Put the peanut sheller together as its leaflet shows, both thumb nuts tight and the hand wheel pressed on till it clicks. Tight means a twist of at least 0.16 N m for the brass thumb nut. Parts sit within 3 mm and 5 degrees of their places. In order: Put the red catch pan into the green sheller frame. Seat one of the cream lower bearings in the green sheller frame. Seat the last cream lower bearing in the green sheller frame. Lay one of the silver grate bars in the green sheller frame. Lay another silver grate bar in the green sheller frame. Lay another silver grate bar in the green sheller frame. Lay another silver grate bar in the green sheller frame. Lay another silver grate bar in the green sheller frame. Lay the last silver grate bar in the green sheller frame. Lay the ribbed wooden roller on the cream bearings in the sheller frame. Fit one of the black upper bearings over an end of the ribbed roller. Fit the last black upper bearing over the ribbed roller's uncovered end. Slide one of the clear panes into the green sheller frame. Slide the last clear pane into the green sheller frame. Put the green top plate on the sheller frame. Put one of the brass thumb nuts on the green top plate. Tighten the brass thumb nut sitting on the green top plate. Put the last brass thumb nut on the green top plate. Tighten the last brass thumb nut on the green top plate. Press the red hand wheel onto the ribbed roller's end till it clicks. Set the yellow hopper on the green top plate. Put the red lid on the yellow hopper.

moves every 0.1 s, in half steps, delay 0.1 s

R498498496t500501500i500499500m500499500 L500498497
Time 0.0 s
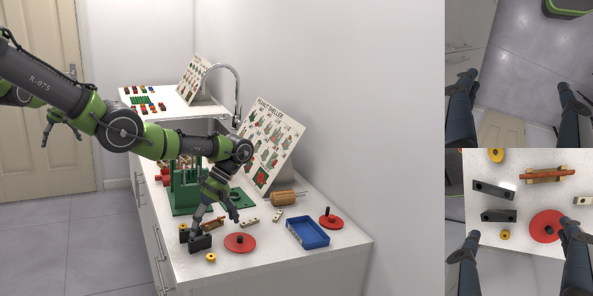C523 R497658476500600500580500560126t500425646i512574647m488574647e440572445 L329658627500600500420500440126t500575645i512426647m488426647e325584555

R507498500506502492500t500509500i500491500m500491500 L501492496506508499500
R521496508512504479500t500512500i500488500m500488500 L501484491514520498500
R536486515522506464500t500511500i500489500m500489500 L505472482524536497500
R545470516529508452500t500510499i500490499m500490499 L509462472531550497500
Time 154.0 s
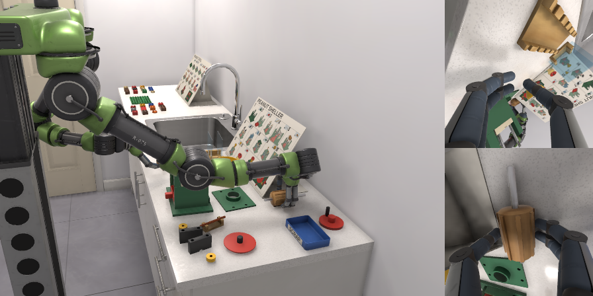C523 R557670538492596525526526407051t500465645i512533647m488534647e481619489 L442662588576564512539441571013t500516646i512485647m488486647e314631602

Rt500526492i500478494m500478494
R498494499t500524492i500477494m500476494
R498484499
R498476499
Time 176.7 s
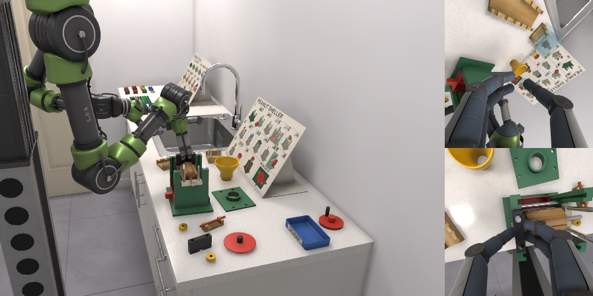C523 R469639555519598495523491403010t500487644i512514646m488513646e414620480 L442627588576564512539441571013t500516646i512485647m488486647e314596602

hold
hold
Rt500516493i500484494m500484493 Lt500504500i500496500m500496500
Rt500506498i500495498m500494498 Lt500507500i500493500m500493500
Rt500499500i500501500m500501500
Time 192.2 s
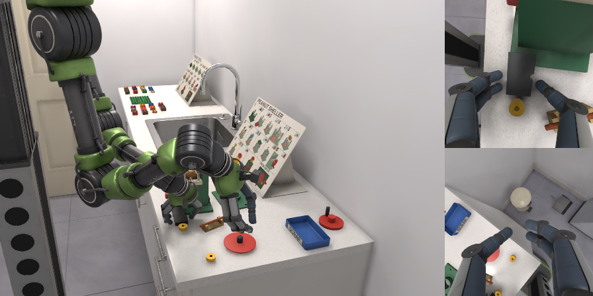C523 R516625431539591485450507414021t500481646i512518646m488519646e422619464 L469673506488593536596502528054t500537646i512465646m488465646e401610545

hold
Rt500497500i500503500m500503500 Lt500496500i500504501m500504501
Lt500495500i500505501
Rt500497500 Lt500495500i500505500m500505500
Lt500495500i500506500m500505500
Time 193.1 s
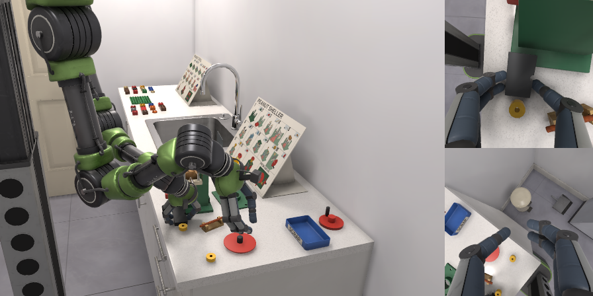C523 R516625431539591485450507414027t500477646i512521646m488521647e422619464 L469673506487593535596502528041t500529646i512473647m488469647e401610545

Li500501499m500505500
Lm500505500
Lm500505500
L499500504m500506500
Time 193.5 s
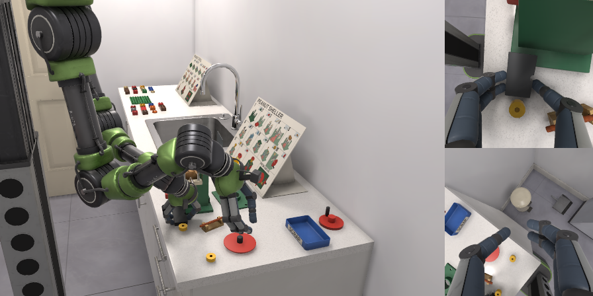C523 R516625431539591485450507414027t500477646i512521646m488521647e422619464 L469673506487593535596502528040t500530646i512473647m488473647e401610545

L499494502499498498500
L502486501499496498500t500498500m500501500
L502476499497494497500t500488497i500508498m500507498
L509466497492492498500t500479493i500514496m500513495
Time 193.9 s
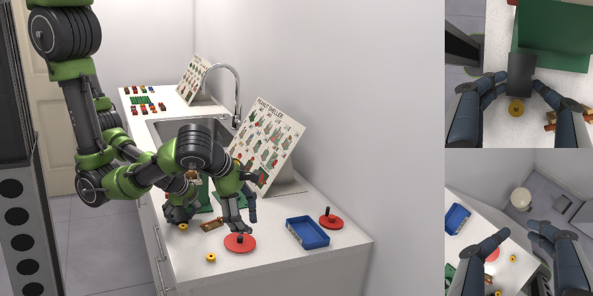C523 R516625431539591485450507414027t500477646i512521646m488521647e422619464 L469671506488593534595502530038t500529646i512473647m488474647e401610546

L535458494483482495500t500479493i500515496m500515495
R494498505502498501500 L567450493471468491500i500516495m500516495
R491494522511492499500 L598446494463456491500
R484490545519486499500 L617446500459450492500t500482494
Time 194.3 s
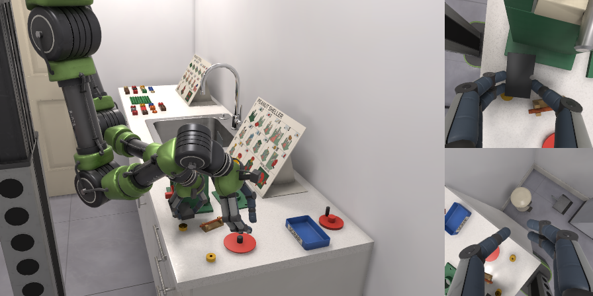C523 R516625432539591487451509413027t500477646i512521646m488521647e422619464 L478664505487597520590503543036t500527645i512473646m488475647e407608545

R474494578528480498500 L627448509456446495500i500516496
R466500605532476499500 L626446517452442498500t500479493i500518495m500518495
R460510626534474498500 L615446533449440503500t500476491i500520494m500520493
R457514635533474495500 L599448547445438508500t500474490i500522493m500522493
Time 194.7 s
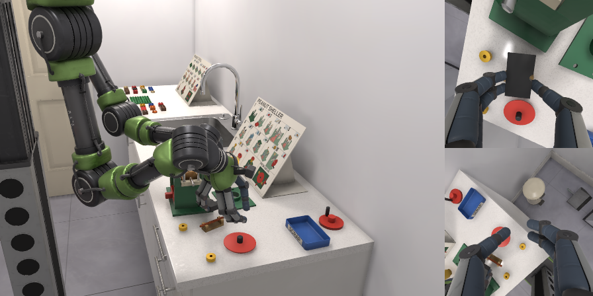C523 R512625447540591507462523411027t500477646i512521646m488521647e418620467 L499656506487599489572517567035t500527645i512474646m488475647e421601547

R456520639533476495500 L573452562444436512500
R455522641533476495500 L548458571444438519500
R458526640531478493500 L522466573447442524500t500480493i500518495m500517495
R458528640532478491500 L504476570448446526500t500482494i500516495m500515495
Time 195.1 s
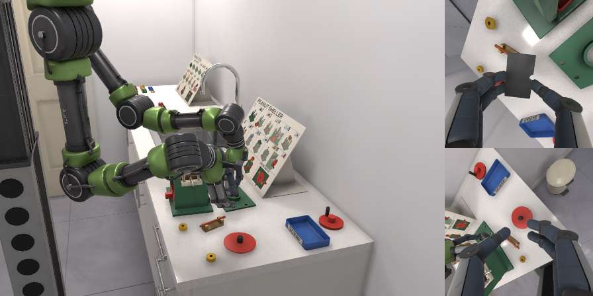C523 R505628471540587528475540412027t500477646i512521646m488521647e406621474 L510649516488588455542546578035t500527645i512474646m488475647e428600557

R460532638532478491500 L494486555456456527500
R460532638532478491500 L489498536464466523500
R464534633533478489500 L492500519476478516500
R469536624533480489500
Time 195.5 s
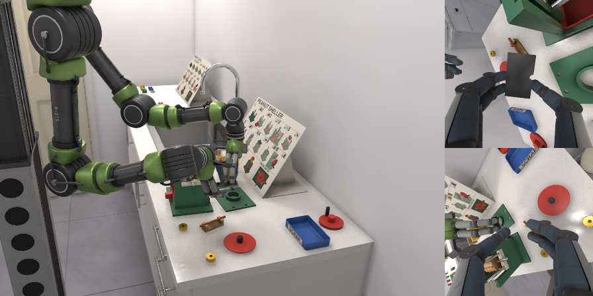C523 R499634494540578548488556418027t500477646i512521646m488522647e394619478 L509647522489574434518567572036t500527645i512474646m488475646e427602565

R477534604531480488500
R484530581529484488500
R491520550519488491500
R494512525512494495500
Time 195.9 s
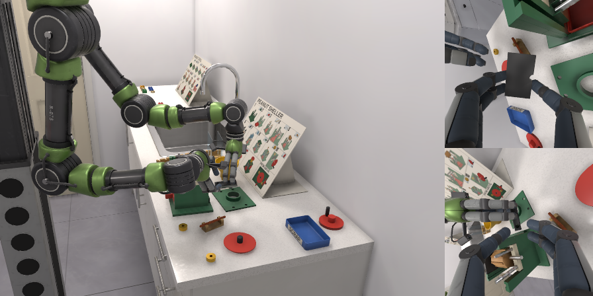C523 R496639509539567563499569427027t500477646i512521646m488522647e389619477 L509647522489573432516568571036t500527645i512474646m488475646e427602566

hold
hold
R498498501
R498498501
R502502507499498498500
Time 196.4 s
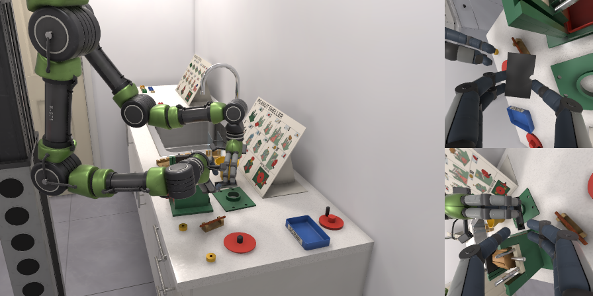C523 R496639510539565565501570429027t500477646i512521646m488522647e389619477 L509647522489573432516568571036t500527645i512474646m488475646e427602566

R509512513497492495500
R515520521496488493500
R520526525496488493500
R518526524495490494500
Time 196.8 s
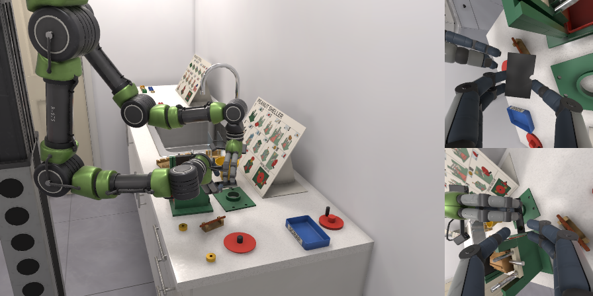C523 R498642513538565566506569428027t500477646i512521646m488522647e393619475 L509647522489573432516568571036t500527645i512474646m488475646e428602566

R514522523
R509518519499498498500
R505516518 L496498501
R504512514
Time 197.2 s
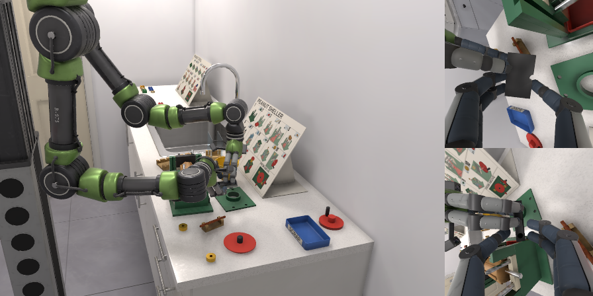C523 R501646516537565566509568427027t500477646i512521646m488522647e395620474 L509647522489573432516568571036t500527645i512474646m488475646e427602566

hold
hold
hold
hold
Rt500504500i500496500m500496500
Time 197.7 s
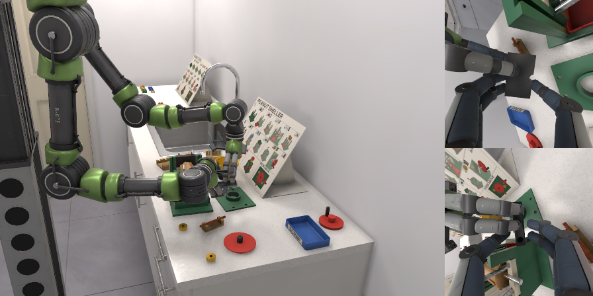C523 R501647518537565566509568427027t500477646i512521646m488521647e396620474 L509647522489573432516568571036t500527645i512474646m488475646e427602566

Rt500505500m500495500
Rt500505500i500496500m500495500
Rt500505500i500496500m500495500
Rt500505500i500496500m500495500
Rt500505500i500496500m500495500
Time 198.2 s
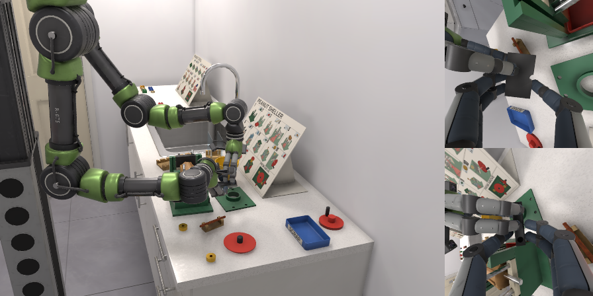C523 R501647517537565566509568427017t500483646i512517646m488516647e396620474 L509647522489573432516568571036t500527645i512474646m488475646e427602566

Rt500501500i500495500m500499500
Rt500509496i500493498m500493497
Rt500519490i500487494m500485493
Rt500526485i500481490m500479490
Rt500525487i500481491m500480491
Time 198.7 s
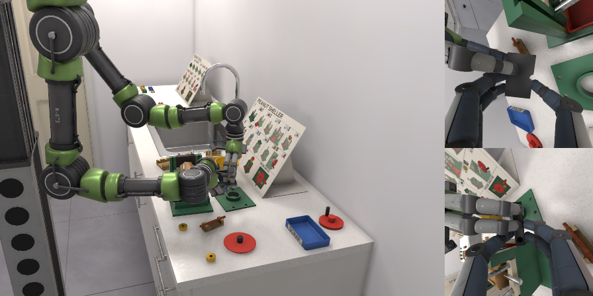C523 R501647518537565566509568427010t500487644i512514646m488514646e396620474 L509647522489573432516568571036t500527645i512474646m488475646e427602566

hold
Rt500523488
Rm500479491
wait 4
R496498499
hold
hold
Lt500491498i500509498m500508498
L498498501501502498500t500501500i500501500m500501500
Lt500502500i500499500m500499500
L498500501500500500500t500503500i500498500m500498500
Lt500503500i500497500m500496500
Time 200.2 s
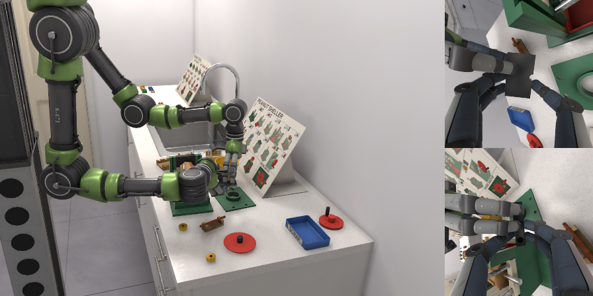C523 R501647517537565566509568427010t500487644i512514646m488514646e396620474 L509647522489573433517568571040t500529645i512471647m488473647e427602566

L499496504500500500500t500505500i500495500m500493500
L499482516i500494500m500493500
L501468530499500498500i500497500m500496500
L501454544497494495500t500502500
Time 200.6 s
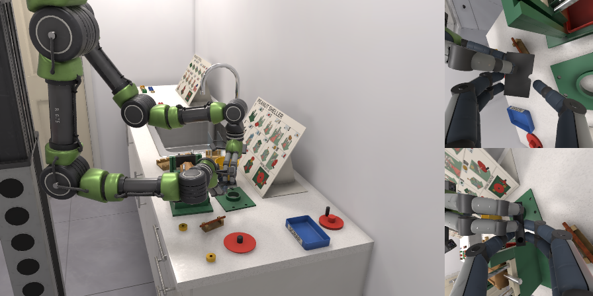C523 R501647517537565566509568427010t500487644i512514646m488514646e396620474 L509646523489573433516568571050t500533645i512466647m488467647e428602566

R496498499 L499450552494482494500
R492490493496500501500 L486456559486460490500
R485480487491500502500 L475466563481436488500
R482472482487498500500 L457476573474420490500
